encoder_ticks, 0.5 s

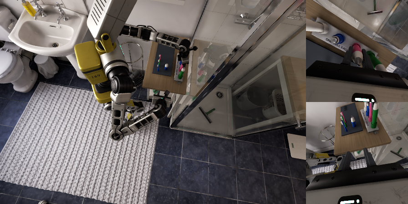R joints -31 31 38 139 -88 81 -47, 287 -247 136, 44 69 -58, 84 -54 0, 39. L joints 67 -7 -60 56 -135 92 39, 553 -57 93, 22 -5 -98, -23 -97 0, 26. Torso joints 381. Base. Camera 42 -573 973, 18 32 -93, 93 -37 5
1692,2403,2485,3626,1042,2974,1509,39,2813,1974,1360,2689,509,3090,2490,26,381,0,0,2048

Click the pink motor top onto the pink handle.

1696,2406,2483,3624,1042,2974,1512,39,2806,1971,1353,2673,508,3076,2486,0,380,0,0,2048
